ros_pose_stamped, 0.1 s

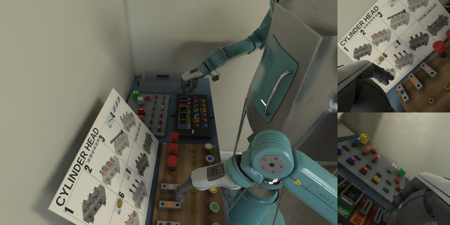R 354 -288 74, 10 -1 -100, 99 -10 10, 0, tips 15 39 124, 16 54 125, 6 45 63. L 306 274 147, -3 0 -100, -100 0 3, 96, tips 15 12 123, 21 -106 124, 4 -106 125. Base. Camera 374 547 647, 6 -76 -64, -100 -8 0
right_pose: {position: {x: 0.3539, y: -0.2882, z: 0.0741}, orientation: {x: 0.741, y: 0.670, z: 0.035, w: 0.036}}
right_gripper: {position: 0.0000}
right_thumb: {thumb_x: 0.0153, thumb_y: 0.0385, thumb_z: 0.1239}
right_index: {index_x: 0.0163, index_y: 0.0539, index_z: 0.1255}
right_middle: {middle_x: 0.0065, middle_y: 0.0446, middle_z: 0.0628}
left_pose: {position: {x: 0.3056, y: 0.2741, z: 0.1473}, orientation: {x: 0.707, y: -0.707, z: -0.010, w: 0.010}}
left_gripper: {position: 0.0960}
left_thumb: {thumb_x: 0.0151, thumb_y: 0.0120, thumb_z: 0.1231}
left_index: {index_x: 0.0212, index_y: -0.1057, index_z: 0.1242}
left_middle: {middle_x: 0.0041, middle_y: -0.1062, middle_z: 0.1253}
base: {forward: 0.0000, left: 0.0000, turn_left: 0.000}

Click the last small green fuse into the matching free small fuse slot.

right_pose: {position: {x: 0.3028, y: -0.3026, z: 0.0721}, orientation: {x: 0.741, y: 0.670, z: 0.033, w: 0.034}}
right_thumb: {thumb_x: 0.0163, thumb_y: 0.0480, thumb_z: 0.1213}
right_index: {index_x: 0.0176, index_y: 0.0446, index_z: 0.1222}
right_middle: {middle_x: 0.0065, middle_y: 0.0447, middle_z: 0.0627}
left_pose: {position: {x: 0.3058, y: 0.2742, z: 0.1473}, orientation: {x: 0.707, y: -0.707, z: -0.010, w: 0.010}}
